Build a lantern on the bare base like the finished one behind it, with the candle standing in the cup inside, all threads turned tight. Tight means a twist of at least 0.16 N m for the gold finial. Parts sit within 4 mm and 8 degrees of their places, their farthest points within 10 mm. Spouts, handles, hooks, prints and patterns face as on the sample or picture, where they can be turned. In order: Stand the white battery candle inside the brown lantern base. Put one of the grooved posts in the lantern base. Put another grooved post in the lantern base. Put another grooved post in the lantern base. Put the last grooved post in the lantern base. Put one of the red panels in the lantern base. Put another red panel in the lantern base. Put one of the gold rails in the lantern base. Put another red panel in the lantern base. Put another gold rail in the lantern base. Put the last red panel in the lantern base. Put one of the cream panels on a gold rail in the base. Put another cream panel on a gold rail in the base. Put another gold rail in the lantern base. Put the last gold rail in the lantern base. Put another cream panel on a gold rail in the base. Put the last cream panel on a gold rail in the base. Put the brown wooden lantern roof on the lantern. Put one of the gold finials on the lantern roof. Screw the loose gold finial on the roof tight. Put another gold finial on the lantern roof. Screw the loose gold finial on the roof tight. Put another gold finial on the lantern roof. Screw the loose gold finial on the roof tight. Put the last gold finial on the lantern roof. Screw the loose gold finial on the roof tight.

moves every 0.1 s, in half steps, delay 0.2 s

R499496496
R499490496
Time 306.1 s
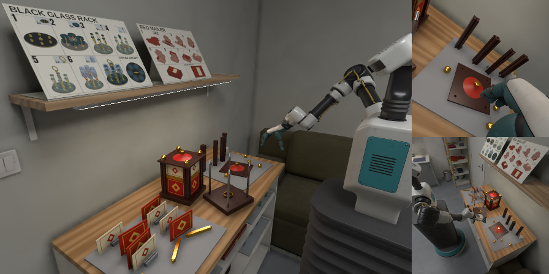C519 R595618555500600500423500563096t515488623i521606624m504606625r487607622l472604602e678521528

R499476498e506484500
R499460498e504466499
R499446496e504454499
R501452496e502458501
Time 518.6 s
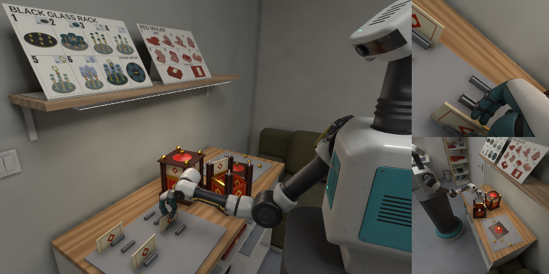C519 R462662461500600500414500551014t515532624i524561625m506561626r490540566l479539559e554618412

Rt500505500i500495500m500494500
Rt500504500i500495500m500494500
Rt500505500i500494500m500495500
Rt500504498i500498499m500498498
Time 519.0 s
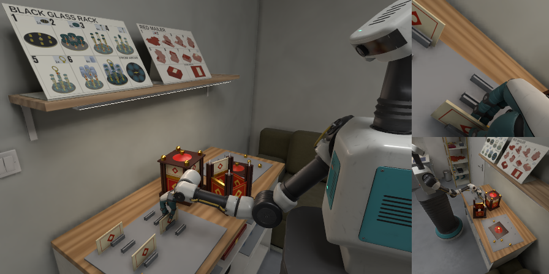C519 R462663461500600500414500551002t515538625i524555626m507554626r490540566l479539559e554618412

Rt501511496i499496498m499495497r500500498l500500498
R501492498t502517493i498494496m499493495r500500497
R501480498t502517493i498493496m499492495l501500497
R504460499500496500500t502517494i498492497m499491496r500500497
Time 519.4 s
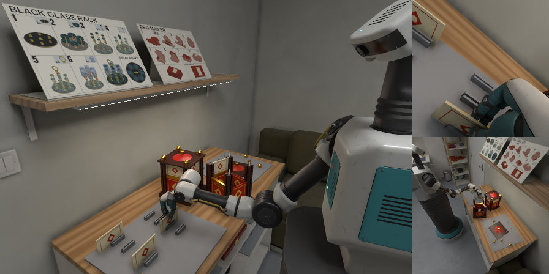C519 R462663461500600500414500551000t515539624i524554625m506554625r490540564l479539558e554618412

R507438504500488500500r500500497l501500498
R520422513500478500500r500500497l500500498
R536416526501468502500r500500497l500500498
R551420536501462502500
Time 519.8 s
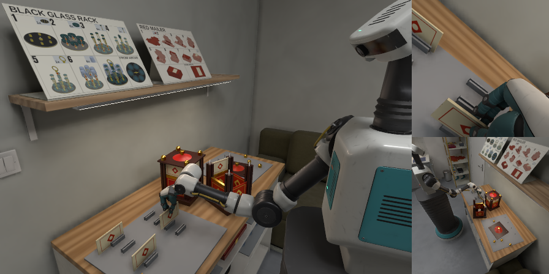C519 R463653462500600500410500545000t515540624i524554625m506553626r491540560l479539555e554618414

R561426542501460502500r500501498l500501498
R564430545501458502500
R566432546501458502500
R566436546501458502500r499501499l500501498
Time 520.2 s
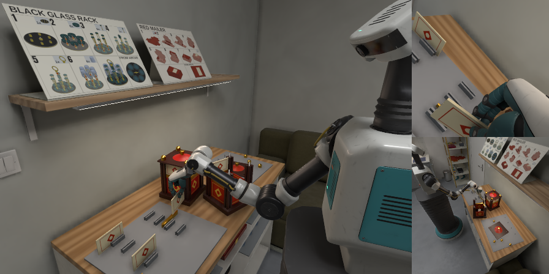C519 R474639470498600501402498519000t515540624i524554625m506553626r491540558l479540553e562619428

R569438548500460500500
R571440549498458501500
R572440551499458502500r500501499
R572442551499458502500
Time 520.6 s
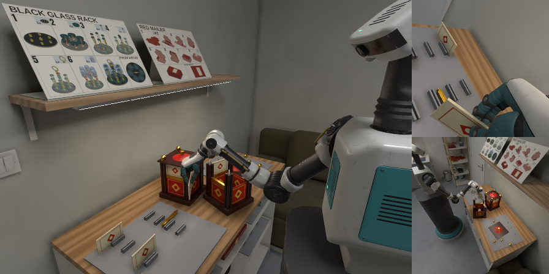C519 R487627479497600501400497491000t515540624i524554625m506553626r490541557l478541551e575613448

R572444551499460502500
R572446553498460501500
R572448553498460501500
R572452551499462502500
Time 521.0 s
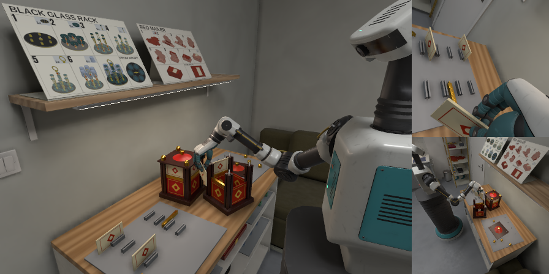C519 R502617490496600499407496463000t515540624i524554625m506553626r490542556l478541551e589600466

R567460548499464502500
R556472541499470502500
R538486527498478501500
R522496513498488501500
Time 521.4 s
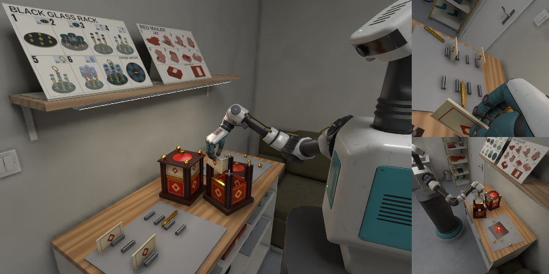C519 R515609500494600498419494442000t515540624i524554625m506553626r490542556l478541551e597588474

hold
hold
hold
hold
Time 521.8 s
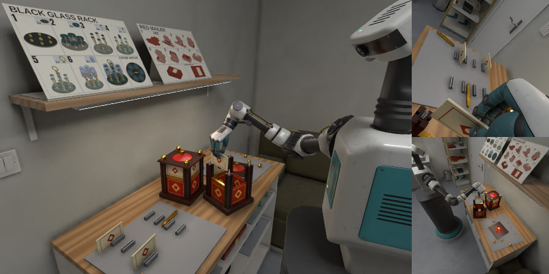C519 R517609502494600496422493437000t515540624i524554625m506553626r490542556l478541551e597587475

R501502498502496499500
R501508498504490499500
R501512498
R501510498t501516493i498491496r500501499
R501508498
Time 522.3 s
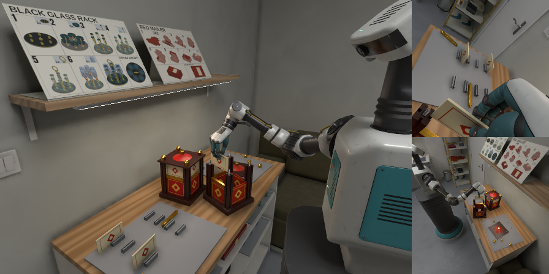C519 R517611502495600498425495434000t515540624i524554625m506553626r490542556l478541551e595588474

R501506496
R501504496
hold
hold
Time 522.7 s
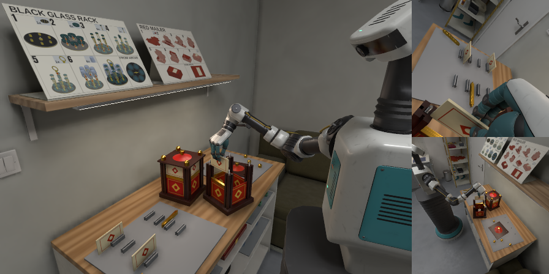C519 R517613502495600498425495434000t515539624i524553625m506553626r490543556l478541551e596588474

hold
R501504498
R501514498
R501532498
R501546498
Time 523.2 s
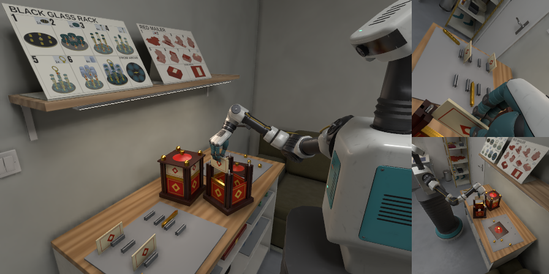C519 R517615502495600498425495434000t515539624i524553625m506553626r490543556l478541551e596589474

R501550498
R501546498
R501534498
R501526498
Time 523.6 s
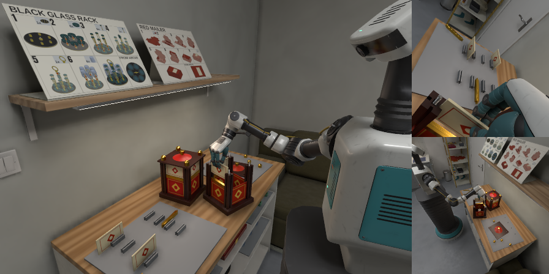C519 R517626502495600498425495434000t515539624i524553625m505553626r490543556l478541551e596593472

R501520496
R501514498
R501506498
hold
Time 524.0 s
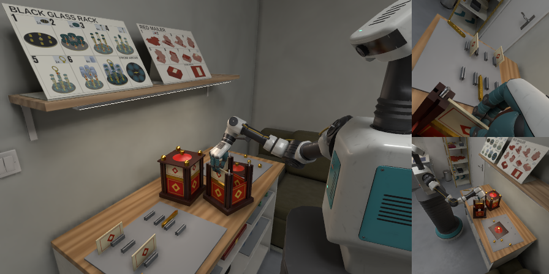C519 R517630502495600498425495434000t515539624i524553625m505553626r490543556l478541551e596595471

hold
Rt500508498i499496499m500496498
Rt501500500i500499500m500499500
Rt500498500i500502500m500502500
Rt500496500i500504500m500504500
Rt500494500i500507500m500508500r500499502l500499501
Ri500506500m500507500r500497503l500498505
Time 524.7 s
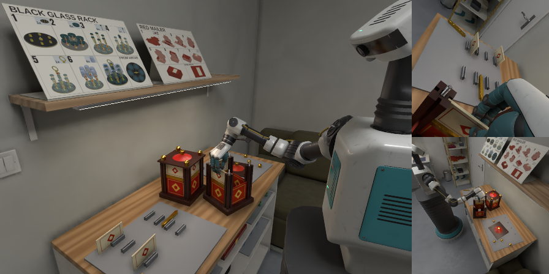C519 R517630502495600498425495434002t515537624i524555625m506555626r490543556l478541551e596595471

Rt500498500i500503500m500504500r500498506
Rr500499504
Rl501500502
Rr500500502l501500502
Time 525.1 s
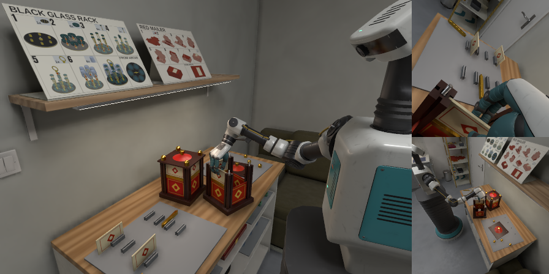C519 R518630502495600498425495434014t515532624i524561625m506562626r490540560l478539555e596595471

R501488498m501500499
R501478498r500500502l500500502
R499458496500502500500r500500502l500500502
R494436493500506500500r500500502
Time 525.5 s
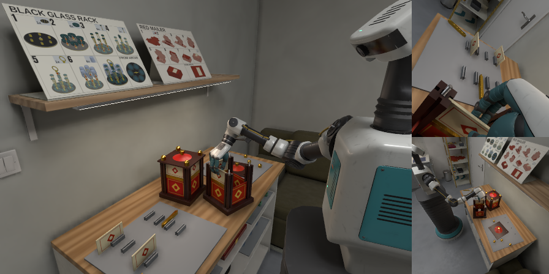C519 R518629502495600498425495434013t515533624i524561625m506562625r490540563l479539557e596594471

R474436482501516498500t500494500i500506500m500506500r500500502
R445460465501528498500
R420492449501538498500
R411516445499542498500
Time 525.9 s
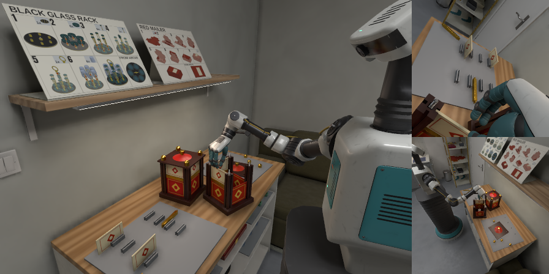C519 R514619500496600498420496440019t515530624i524564625m507565625r490540565l479539559e594593471

R411532447500542500500t500499500
R414540449502542499500
R418546449501542498500
R421550451501542498500
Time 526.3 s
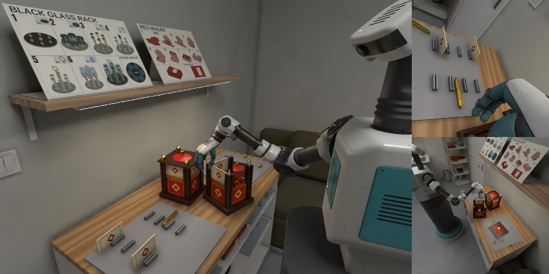C519 R497623490497600499407496465025t515527624i524567625m507568625r490540566l479539559e581605460

R424556454501540498500
R425560454502540499500
R428566455502542499500
R433570458501542498500
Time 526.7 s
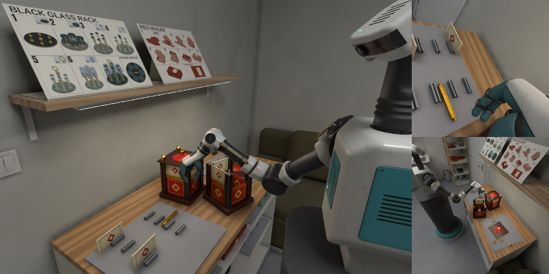C519 R481634482498600500400498492025t515527624i524567625m507568625r490540566l479539559e566613442

R438576461501542498500
R443580466501542498500
R453584471501540498500
R465584478502536499500
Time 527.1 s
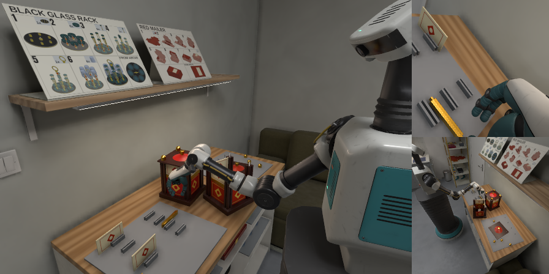C519 R467648474500600500402500521025t515527624i524567625m507568625r490540566l479539559e556615427

R479572485502530499500
R492552492502520499500
R499528496500512500500
hold
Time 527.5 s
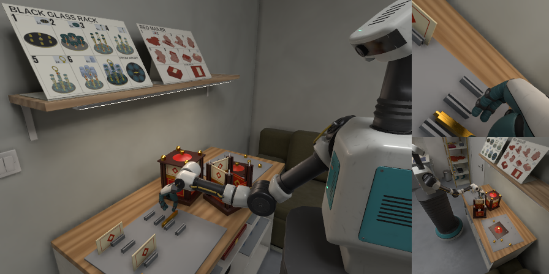C519 R460664470501600499410501543025t515527624i524567625m507568625r490540566l479539559e551613420

hold
hold
hold
R502504499502500501500t500503500i500497500m500497500
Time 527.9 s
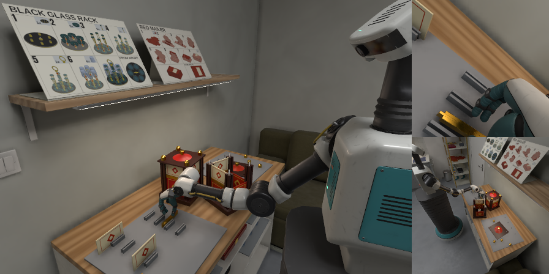C519 R460666470501600499411501546025t515527624i524567625m507568625r490540566l479539559e551613420

R502514499t501504500m500499500
R502526499t500502500m500497500
R502532499t500505499i499497499
R502528499t500499500i500499500m500501500
R505532497t500506499i500498500m500499500r500500499
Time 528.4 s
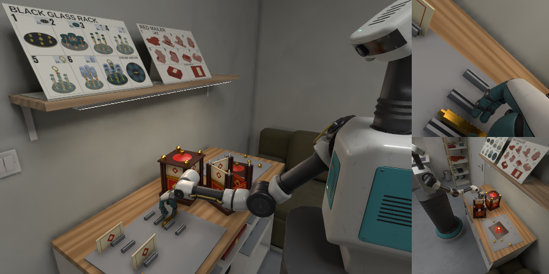C519 R460670470500600500411500546020t515529624i524564625m507565625r490540566l479539559e550613420

R503534497t501511498i499496499m500497499r500500497l500500498
R504536499t501517496i499493498m499493498l501500497
Ri499494498m499494498r500500497
Rt502516496r500500497l501501498
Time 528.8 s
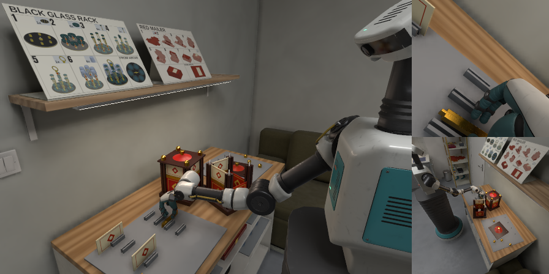C519 R460670470500600500411499546017t515529624i523560625m506563624r490540564l479539558e549612421

R503518497502500499500t501506498l500500498
Rt501508498r500500497l500500498
Rl500500498
Rt500502500i500501501m501502501r499501498l500501498
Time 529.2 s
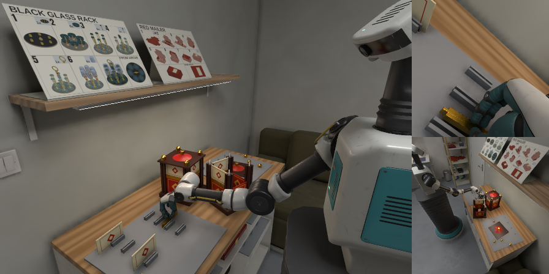C519 R460672470499600501411499546004t515538622i523556623m506558623r491540561l479540555e550612420

Rt500500501i501502501l500501499
Rr500501501l500500501
hold
Rt500502500
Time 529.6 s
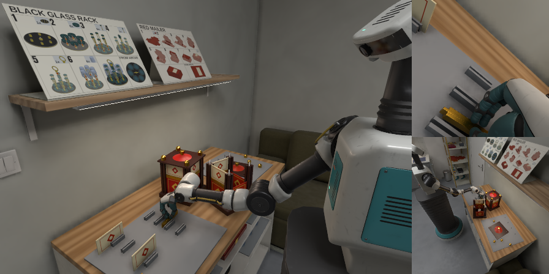C519 R460672470499600501411499546006t515537623i523556623m506560624r490541558l478540553e550612420

Rr500500501
Rl500500501
hold
R501506498
R504492499
R511464501500494500500l501500500
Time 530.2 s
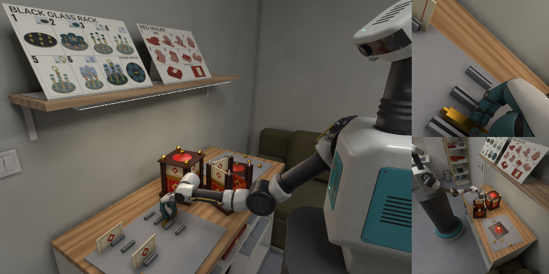C519 R460672470500600501411499546007t515537623i524558624m507560624r490541561l478540555e550613420

R522432504498484501500i499499500
R540404512497472503500t500502499i499498500m500499500
R558396516495464503500t500503499m500498500
R571394518495458503500t499499502i501499502m500498502r500499506l500499505
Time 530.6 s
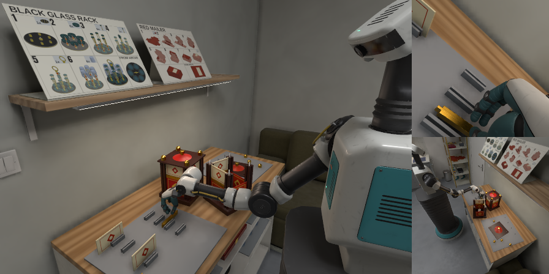C519 R463661472499600499407500538005t516539623i523558624m507560624r490541561l479540555e555616423

R574396520494456502500i501499501m500498501
R574398520494456502500t500499502i501497501m500497501
R574398522494456502500t500503500i500494500m500495500
R565412518494462500500t500505500m500495500
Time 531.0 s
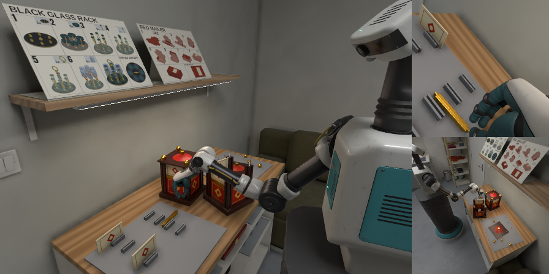C519 R478642476498600496401498511003t515538624i524556625m507557625r490540566l479539560e567617436

R539446508496478499500m500495500
Rt501506498i499496498m499497498r500500499l500500499
Rt501512495i498493497m499494497r500500497l500500497
Rt501511496m499495498l501500497
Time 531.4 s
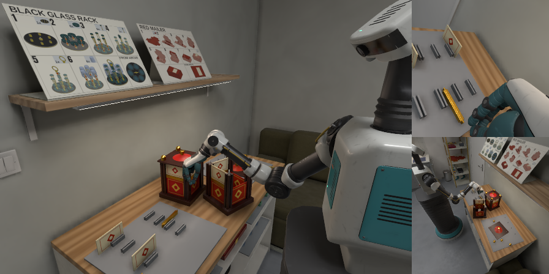C519 R486631478498600493400498494000t515542624i524551626m506552625r490540566l479539560e574614447

Rt501503499i500498500m500499500r500500497l501501497
Rr500500497l501501497
R499496498l500500498
R493498496502504499500t500498500i500503500m500503500r499500500l500499500
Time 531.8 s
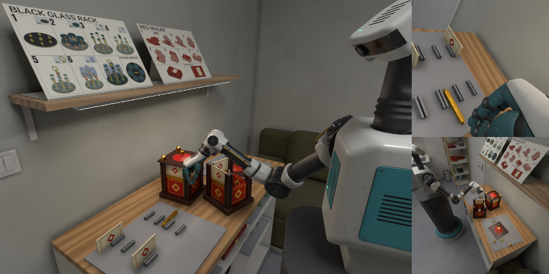C519 R486631478498600493400498494000t515543624i524551626m506552625r491540562l479540556e574613447

R481504493506510500500t500491500i501509500m500509500r500500502l500499502
R466528488510520499500t500487500i500512499m500513500r500501504l500500504
R453552486515526500500t500488501i500512500
R444570484518532497500r500500502l500500502
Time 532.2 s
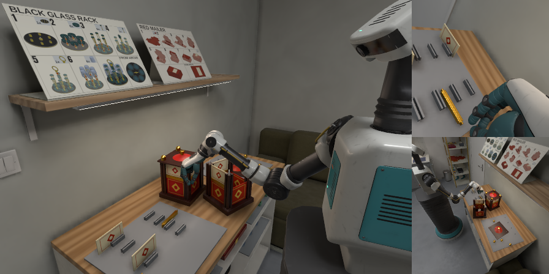C519 R482633478498600497400498500008t515535624i525558625m506560625r490540563l479539557e570615442

R442580484522536496500t500497500r500500501l500500501
R443584486521538494500
R445586488521538494500
R451584488521536494500
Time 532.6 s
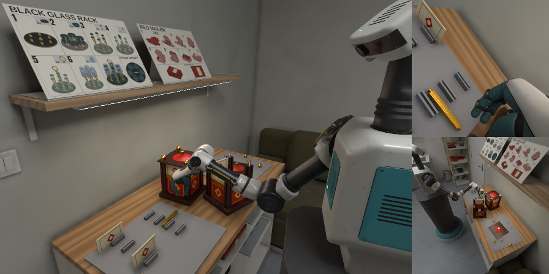C519 R471649476502600508403500523022t515528624i524565626m506565625r490540566l479539559e560618427

R460574488519530495500
R475556490514522496500
R486534493510514497500
R495514497
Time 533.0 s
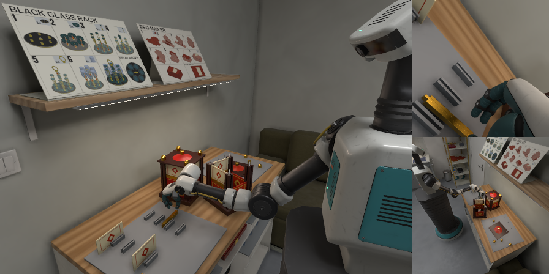C519 R463664475509598518410500543022t515528624i524565626m506565625r490541566l479539560e551614418

hold
hold
R501498498t500501500i499499500
R501504498
R501512498
